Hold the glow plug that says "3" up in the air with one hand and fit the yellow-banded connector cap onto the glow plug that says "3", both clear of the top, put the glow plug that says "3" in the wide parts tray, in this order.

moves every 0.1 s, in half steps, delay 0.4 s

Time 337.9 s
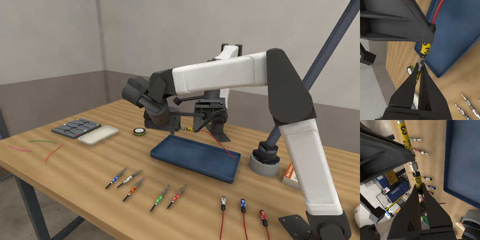C523 R513571390490571430527569567010 L503568396509565576491576436008

R417478534
hold
hold
R409476541511540542500 L604470489498508440500
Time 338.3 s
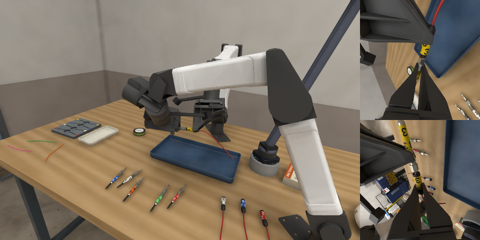C523 R512571391489571431527569567010 L503569396510565576491576436008

R399472547511544546500 L614466487498508434500
R390470553514548552500 L626460484498510428500
R380466562516552556500 L634456484498510422500
R376464564516556556500 L638452482498510418500
R370460568518560557500 L643448480495510414500
R368460570518560559500 L645446478495510412500
R366460572518562559500 L647444478495510410500
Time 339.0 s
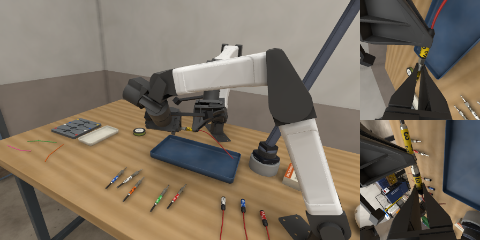C523 R511571391488571431526570567010 L504569396511565575492576436008

R366460572518562559500
hold
hold
hold
R384468559515552550500 L631458480496508420500
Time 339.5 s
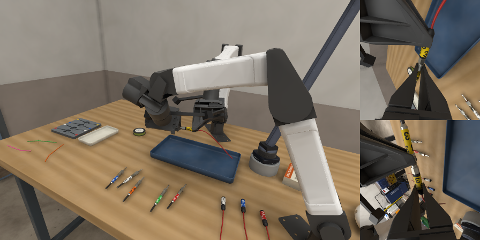C523 R511570391487571431525570567010 L504568396511565575491576436008

R399472547511542542500 L610468485496506434500
R419476534509534534500 L588478487498506446500
R441480522505524526500 L566486490499504460500
R464486511503514518500 L542490491499502474500
R484490500500506510500 L518494493502500488500
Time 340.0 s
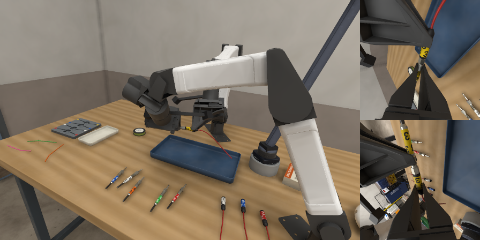C523 R510570391487571431525570567010 L504568396511565576490576436008

R500492494498500504500 L500496496502500498500
R508494490496494500500 L484496498502498506500
R508494490494494498500 L486496500
L492498502
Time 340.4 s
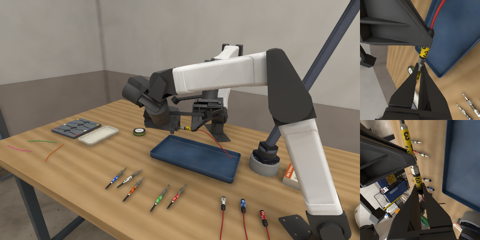C523 R511571391490571430524569568010 L502568396508564576491576436008

R494494496498502502500 L508498500500502496500
R484494500498506506500 L520496499500502490500
R482494501498506508500 L522496497500502490500
hold
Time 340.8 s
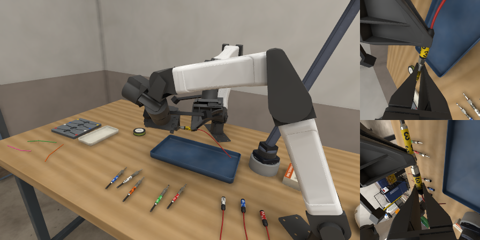C523 R512570391491571430523570568010 L501568396507564576490577436008

L518496497
hold
R486492500500504506515
hold
R488494500
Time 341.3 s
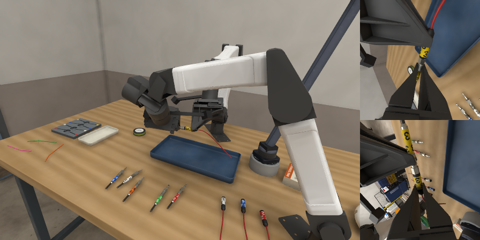C523 R512571391490571430524570567010 L502568396508564576490576436008

hold
R494494502
R496482514
R499468532500504502500
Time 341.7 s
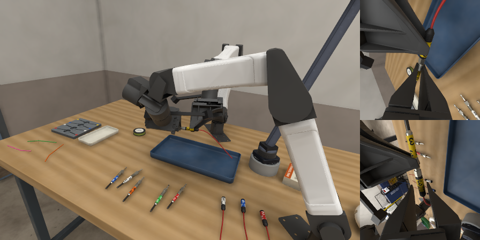C523 R511570391489571430524570567025 L503568396509565576492576436008

R490458556500510500500 L506496508496502500500
R476456573500520496500 L506500516486504506500
R458472575500534490500 L507506522474504513500
R444488572500546486500 L507512526465504519500
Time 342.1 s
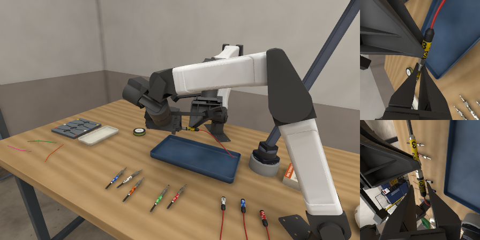C523 R510568393488571430523570567025 L503568395510565575492576435008

R436502570499554482500 L509516526457504527500
R438506572497554482500 L513518526453502531500
R440508574497556482500 L515516524453502535500
R444510572496556484500 L515518522453502535500
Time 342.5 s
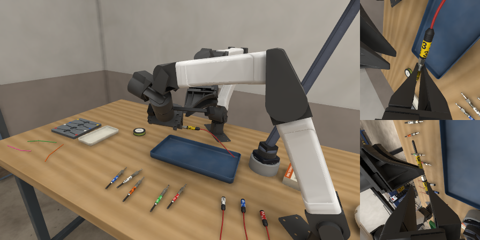C523 R505562405479571433536570562025 L504569398507573568487568428008

R448512576496558484500 L513530520451504533500
R452512579494556484500 L508548514451504525500
R454512581494556486500 L504570510458502509500
R458514577494552486500 L502562506474500499500
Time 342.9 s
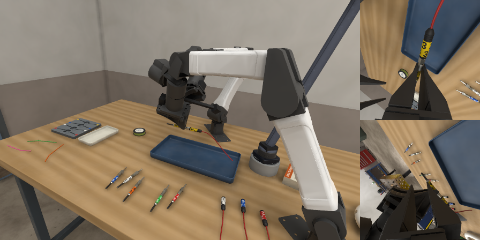C523 R493562418464573441562565543025 L506572403491589544473540412008

R474510553496536492500 L500536502
hold
R494498506498506500500
hold
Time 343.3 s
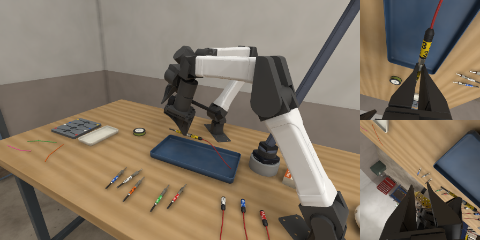C523 R484565433452575454579560514025 L508581406479596518467510406008

R496498504 L500504498498498498500
R489496522498506498500 L498516498494498498500
R481496547496512496500 L494528500492498498500
R480496567496516494500 L488544498490496496500
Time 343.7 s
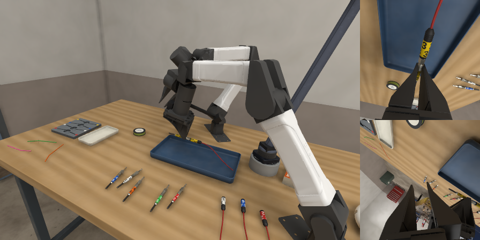C523 R482566438449576459582557504025 L507584406480597516467509406008

R480496575496518492500 L484558498488496496500
R482498567498516492500 L482564499490496496500
R485500550498512494500 L482562499492496498500
R493502528498506496500 L484552500
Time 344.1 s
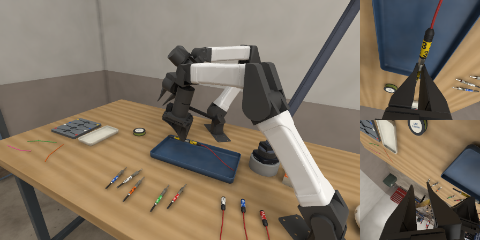C523 R480565443448576460583556499025 L507587406480597512468506405008

L488542502
R500500502 L492530502
L494520500
L496512500
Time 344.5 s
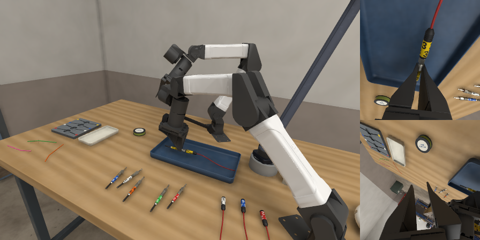C523 R477565455447577465584553489025 L504598406482598506470501405008

hold
hold
R500500500500500500500 L500500500500500500500
L498500500
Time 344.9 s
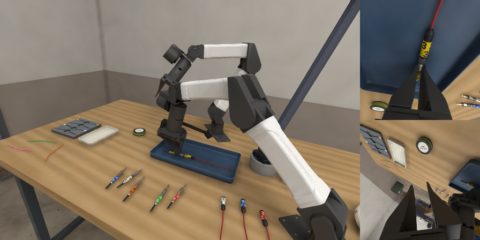C523 R476565456447577465584552488025 L503603406482598506470501405008

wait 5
L498500498
hold
hold
L500500498
hold
hold
L500500498498500500518
hold
hold
hold
L500494498
L500480498
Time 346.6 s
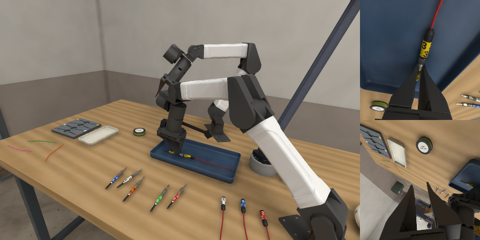C523 R476565456447577465584552488025 L503602406482598506470501405010

L504454494
L510424488
L521406475
L533402463
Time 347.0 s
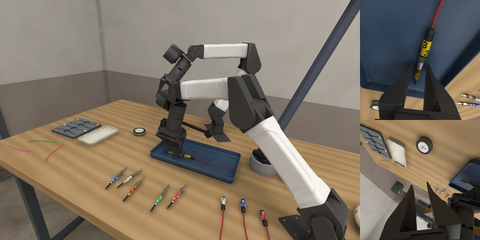C523 R476565456447577465584552488025 L502602407482598506470501405026

L537416457
L533434461
L525456473
L514476484
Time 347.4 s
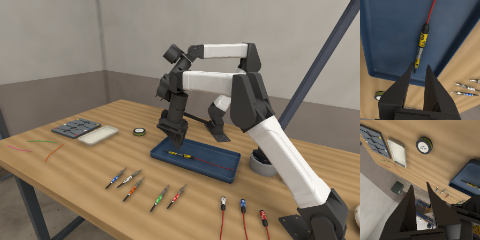C523 R476565456447577465584552488025 L504590405483598506470500405026

hold
hold
L502498498
hold
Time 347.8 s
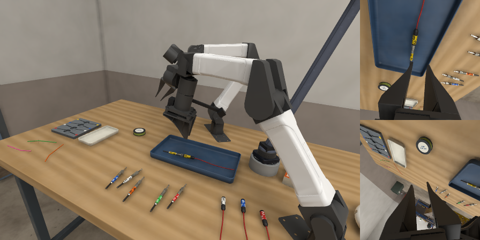C523 R476565456447577465584552488025 L510577398482598506470500405026

hold
hold
hold
hold
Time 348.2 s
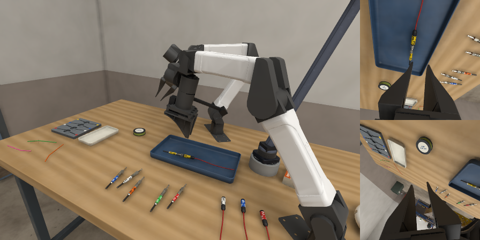C523 R476565456447577465584552488025 L511576397482598506470500405026

hold
hold
hold
hold
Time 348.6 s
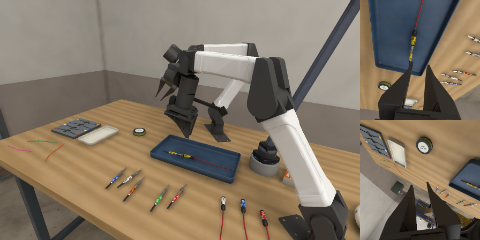C523 R476565456447577465584552488025 L511576397483598506470500405026

done
